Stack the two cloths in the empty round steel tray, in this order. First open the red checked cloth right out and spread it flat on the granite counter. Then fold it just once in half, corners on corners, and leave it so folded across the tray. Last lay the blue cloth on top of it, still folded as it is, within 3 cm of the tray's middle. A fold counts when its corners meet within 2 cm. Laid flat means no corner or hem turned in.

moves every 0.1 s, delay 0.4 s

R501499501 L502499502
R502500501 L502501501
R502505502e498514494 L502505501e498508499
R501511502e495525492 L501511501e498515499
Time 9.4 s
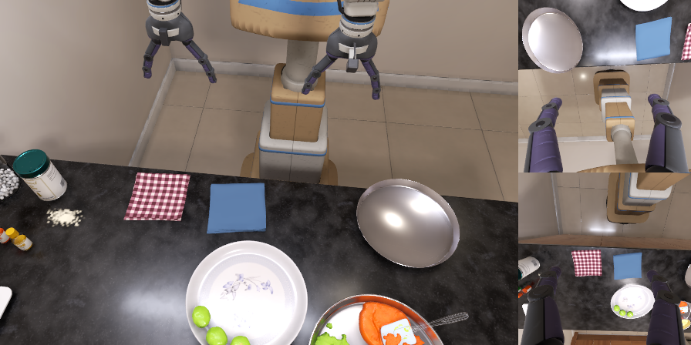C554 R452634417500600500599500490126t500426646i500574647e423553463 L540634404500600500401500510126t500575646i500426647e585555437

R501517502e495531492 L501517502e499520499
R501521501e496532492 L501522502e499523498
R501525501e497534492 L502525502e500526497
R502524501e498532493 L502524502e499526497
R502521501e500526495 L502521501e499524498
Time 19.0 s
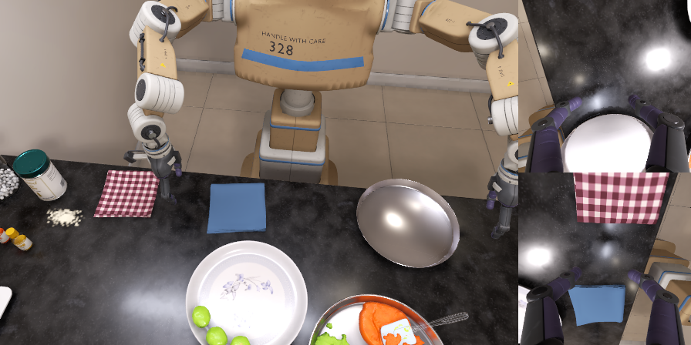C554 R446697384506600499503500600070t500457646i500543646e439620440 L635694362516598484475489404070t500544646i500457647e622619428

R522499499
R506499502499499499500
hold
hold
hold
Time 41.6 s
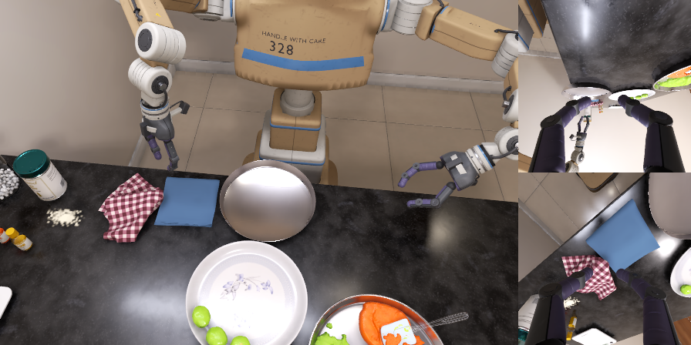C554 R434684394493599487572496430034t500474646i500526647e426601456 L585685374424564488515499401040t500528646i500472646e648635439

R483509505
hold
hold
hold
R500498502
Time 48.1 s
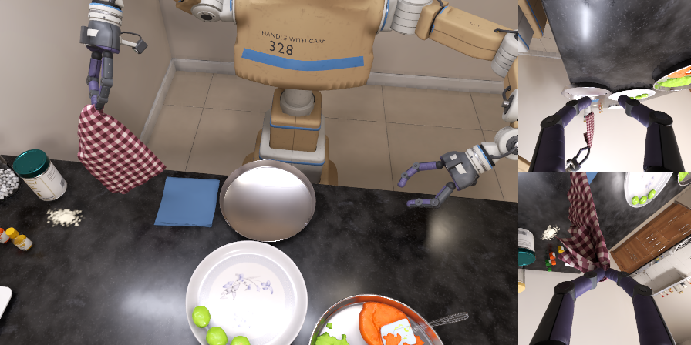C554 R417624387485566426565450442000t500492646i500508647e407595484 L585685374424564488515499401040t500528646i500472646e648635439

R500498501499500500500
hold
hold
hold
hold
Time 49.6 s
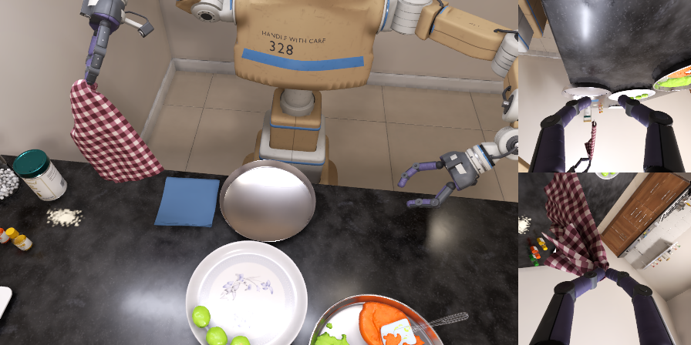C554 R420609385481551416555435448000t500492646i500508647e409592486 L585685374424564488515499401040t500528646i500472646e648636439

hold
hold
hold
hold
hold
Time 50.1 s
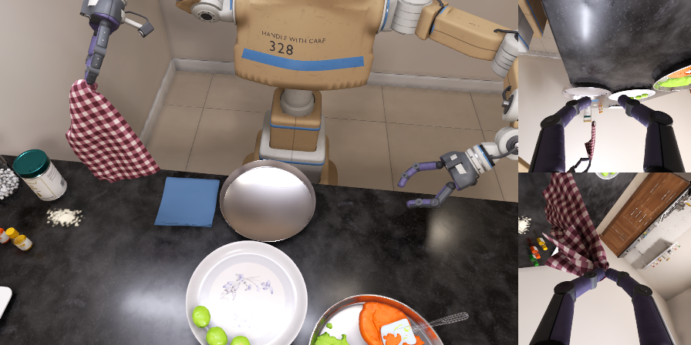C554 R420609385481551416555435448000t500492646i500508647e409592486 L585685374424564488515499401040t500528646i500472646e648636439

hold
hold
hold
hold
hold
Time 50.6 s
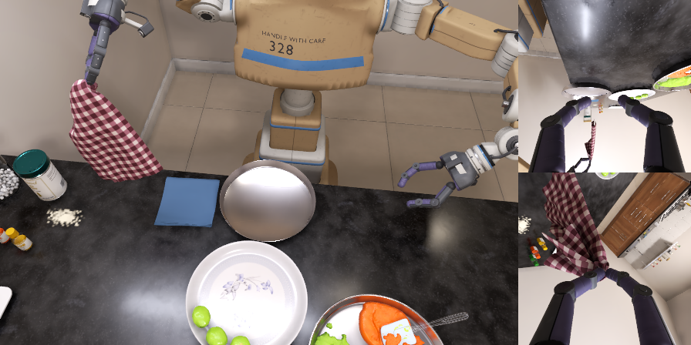C554 R420609385481551416555435448000t500492646i500508647e409592486 L585685374424564488515499401040t500528646i500472646e648636439

hold
hold
hold
hold
hold
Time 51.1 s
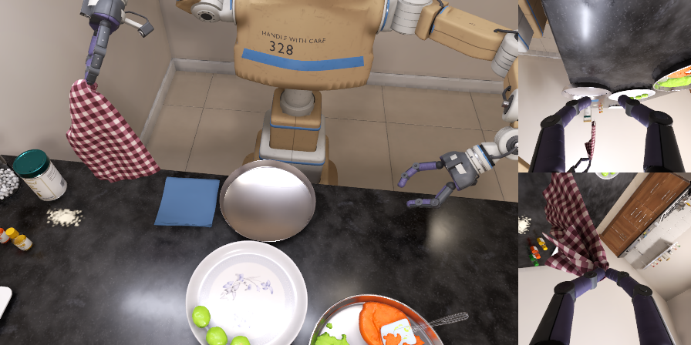C554 R420609385481551416555435448000t500492646i500508647e409592486 L585685374424564488515499401040t500528646i500472646e648636439

hold
hold
hold
hold
hold
hold
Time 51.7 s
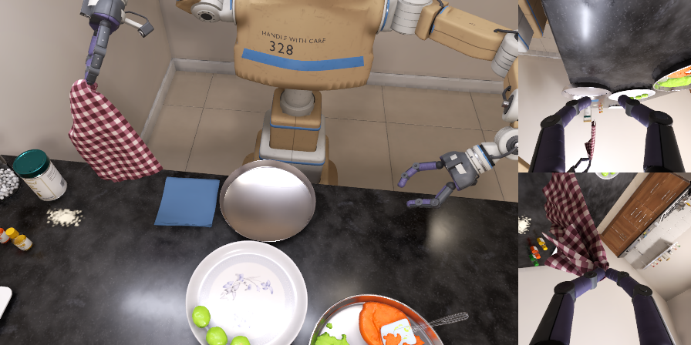C554 R420609385481551416555435448000t500492646i500508647e409592486 L585685374424564488515499401040t500528646i500472646e648636439

hold
R513500499500499498500
R527501497501497497500
R540503494501496495500
R548504493501495494500
R553504492501494493500e519491484
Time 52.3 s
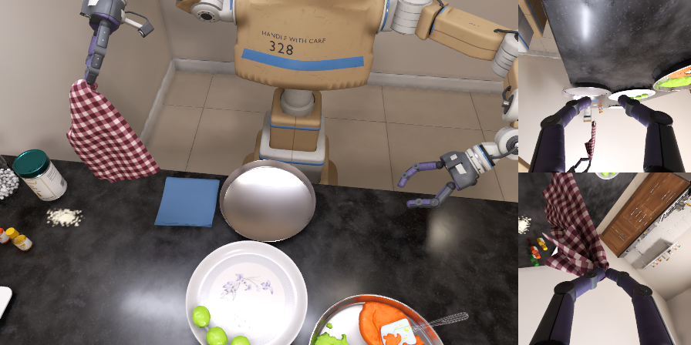C554 R420609385481551416555435448000t500492646i500508647e409592486 L585685374424564488515499401040t500528646i500472646e648636439

R553504493501494493500
R552503493501494493500
R551504493501494493500
R551505492502494494500
R551505493502495494500e526496481
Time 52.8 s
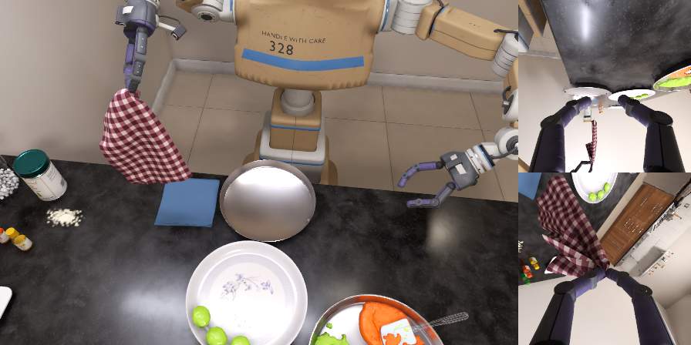C554 R442611381492554416553431451000t500492646i500508647e416589480 L585685373424564488515499401040t500528646i500472646e648635439

R551504494502495494500e527496483
R549504496502494495500e526498483
R545504496502494496500t500527484e525500483
R543505497502495496500e526502484
R542505497503495496500e526503485
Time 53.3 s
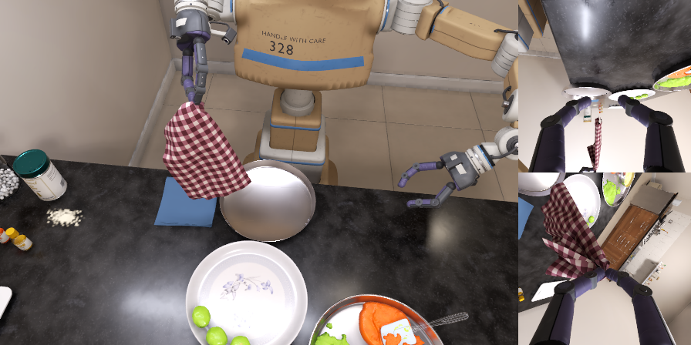C554 R470614377506556418549427453000t500492646i500508647e428586471 L585686373424564488515499401040t500528646i500472646e648635439

R542505498503495496500e527503486
R542505498503495496500e527504487
R542506499503495497500
R542506499503495497500
R542506499503494497500
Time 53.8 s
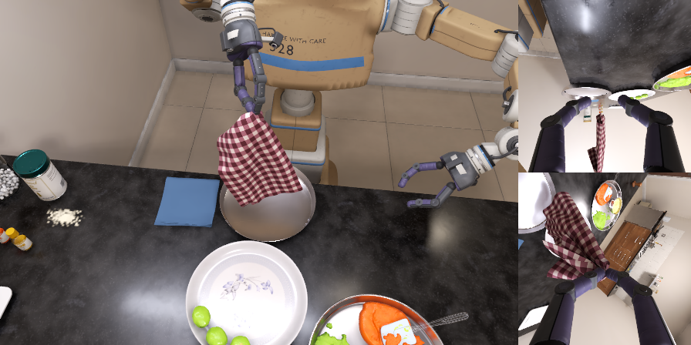C554 R496618374518560422548425454000t500492646i500508647e442585463 L585686374424564488515499401040t500528646i500472646e648636439

R541506498502494496500
R540505498502495496500
R535505499502496497500
R526503500502497498500
R514501501501498499500
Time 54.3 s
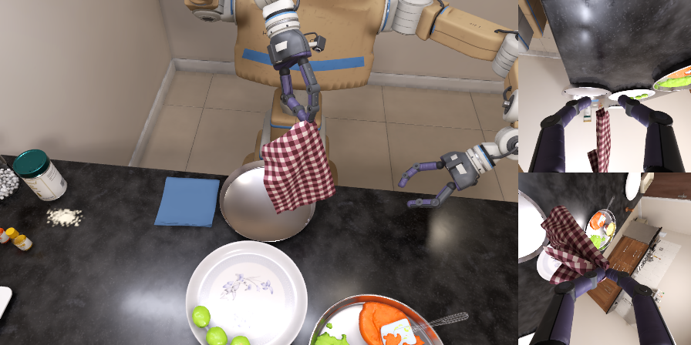C554 R520622373528564428548426453000t500492646i500508647e458588457 L585685373424564488515499401040t500528646i500472646e648636439

hold
hold
hold
hold
hold
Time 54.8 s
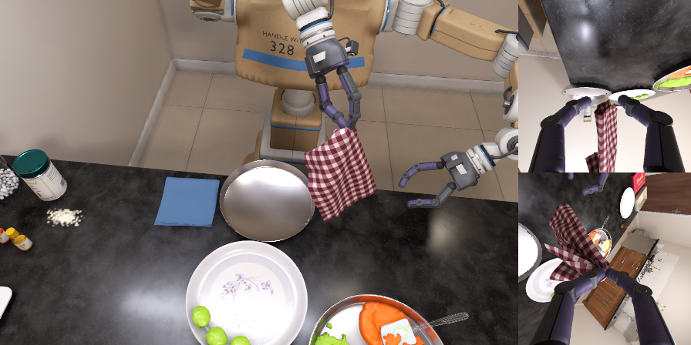C554 R537624372535565433549426453000t500492646i500508647e472592455 L585686373424564488515499401040t500528646i500472646e648636439

R498498501
R497498500
hold
hold
hold
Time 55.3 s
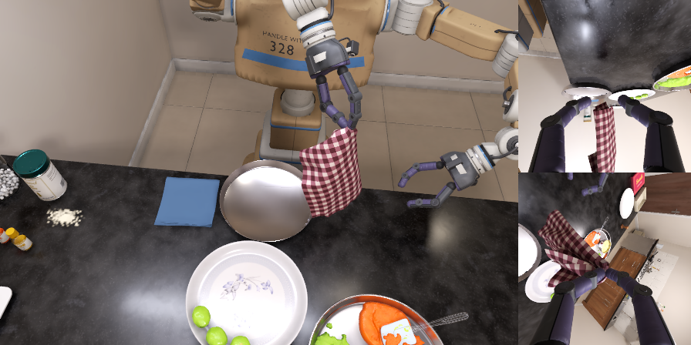C554 R537624372536565433549426454000t500492646i500508647e472592455 L585685373424564488515499401040t500528646i500472646e648636439

hold
hold
hold
hold
hold
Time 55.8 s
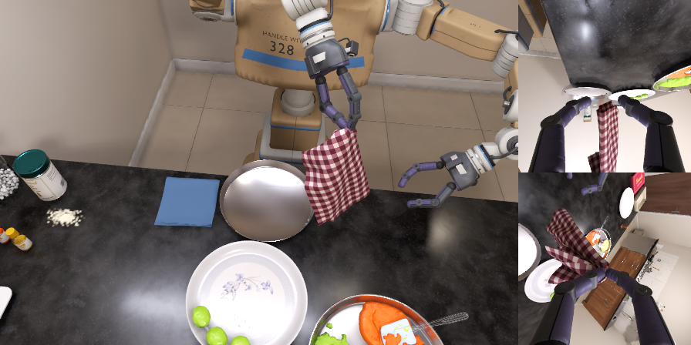C554 R536624372536565433548426454000t500493646i500508647e472592455 L585685373424564488515499401040t500528646i500472646e648636439

hold
hold
hold
hold
hold
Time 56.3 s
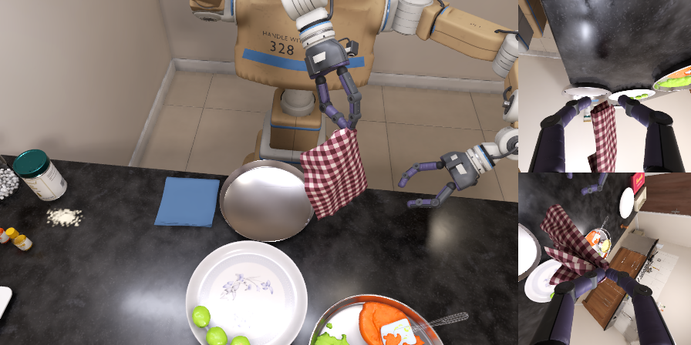C554 R536624372536565433549426454000t500493646i500508647e472592455 L585685373424564488515499401040t500528646i500472646e648636439

hold
hold
hold
hold
hold
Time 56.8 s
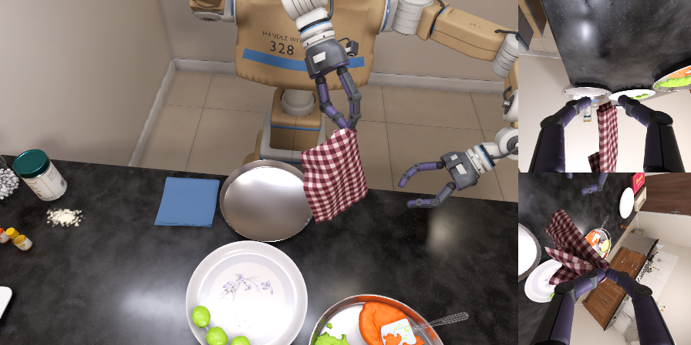C554 R536624372536565433549426454000t500493646i500508647e472592455 L585685373424564488515499401040t500528646i500472646e648636439

hold
hold
hold
hold
hold
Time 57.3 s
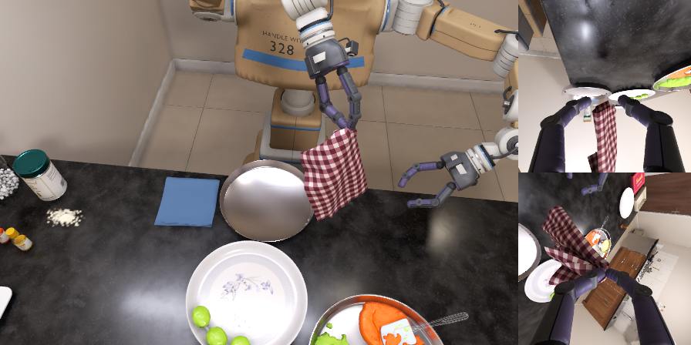C554 R536624372536565433549426454000t500492646i500508647e472592455 L585685373424564488515499401040t500528646i500472646e648636439

hold
hold
hold
hold
hold
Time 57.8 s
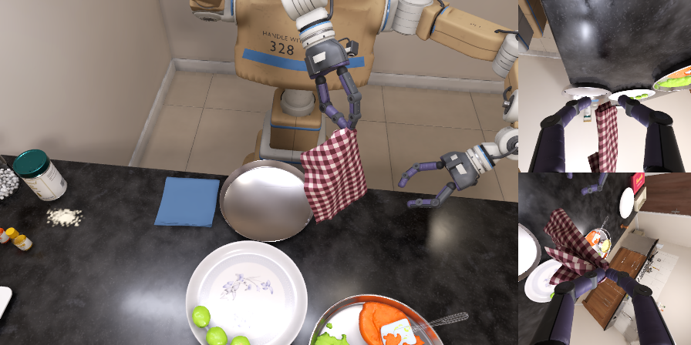C554 R536624372536565433549426454000t500493646i500508647e472592455 L585685373424564488515499401040t500528646i500472646e648636439

hold
hold
hold
hold
hold
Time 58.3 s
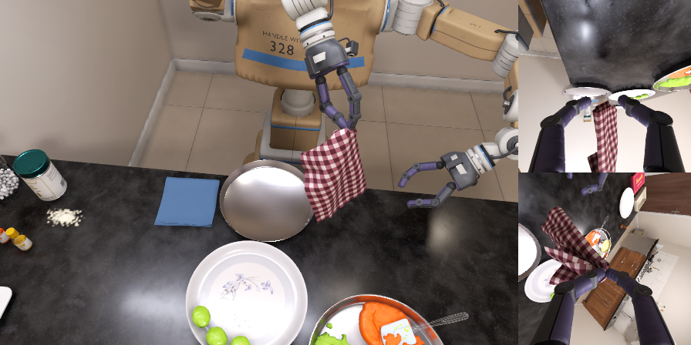C554 R536624372536565433549426454000t500493646i500508647e472592455 L585685373424564488515499401040t500528646i500472646e648636439

hold
hold
hold
hold
hold
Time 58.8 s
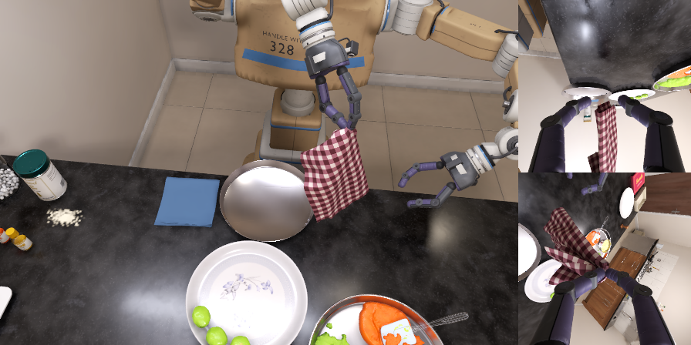C554 R536624372536565433549426454000t500493646i500508647e472592455 L585685373424564488515499401040t500528646i500472646e648636439

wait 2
R499499502499499500500
R500498501496495505500
R500497500493490511500
R502497499489484516500e504496504
R503496499487481519500
R502496499486480521500
R502496499485479522500
R502496499486479521500
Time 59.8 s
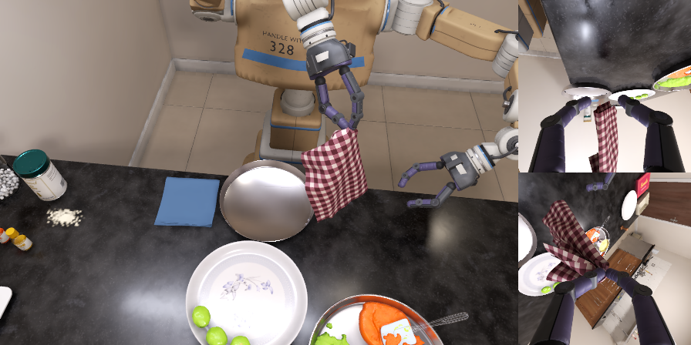C554 R537623371536564432561429465000t500493646i500508647e472591455 L585685373424564488515499401040t500528646i500472646e648636439

R502496498487479521500
R502497499488479521500
R502497499488479522500
R502497499488479522500
R502497500487479522500
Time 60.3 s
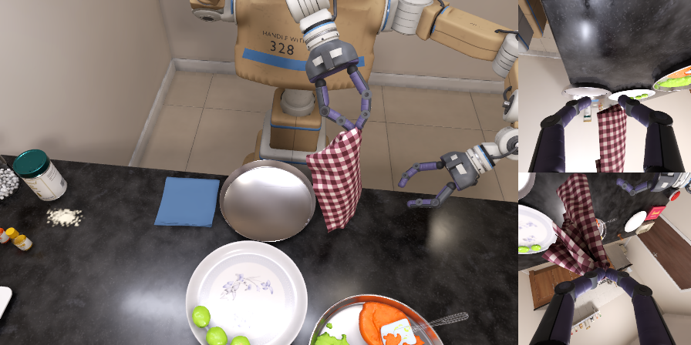C554 R539622369538560430589456510000t500493646i500508647e472589458 L585685373424564488515499401040t500528646i500472646e648635439

R501497500486479521500
R500498500486479521500
R500498500486480521500e501503498
R501498500485479521500
R501498500485480521500e500504496
